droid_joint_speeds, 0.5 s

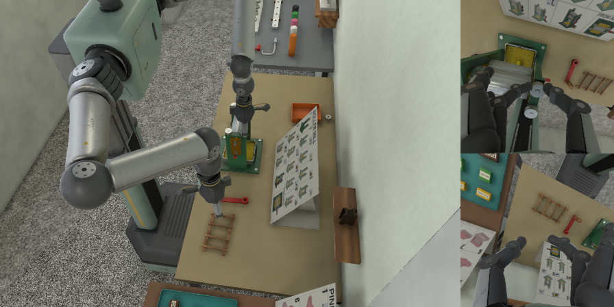R joints 109 73 -120 125 -77 -3 22, 393 -370 326, 0 0 -100, -46 89 0, 36, tips 0 -28 145, 23 102 129, 0 26 147, -23 102 129. L joints 105 4 -131 107 -48 3 -72, 434 22 252, 1 0 -100, 16 -99 0, 17, tips 0 19 144, 23 -77 145, 0 -16 145, -23 -83 144. Torso joints 921. Base. Camera 570 -893 1277, -13 61 -78, 99 16 -5

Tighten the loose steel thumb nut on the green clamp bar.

[0.00, -0.01, 0.00, -0.01, 0.00, 0.00, 0.00, 0.71, 0.000, 0.000, 0.000, 0.000, 0.000, 0.000, 0.000, 0.000, 0.000, 0.000, 0.000, 0.000, 0.00, 0.00, -0.01, -0.03, 0.00, 0.00, -0.01, 0.99, 0.000, 0.000, 0.000, 0.000, 0.000, 0.000, 0.000, 0.000, 0.004, 0.000, 0.000, 0.000, 0.000, 0.000, 0.000, 0.000]
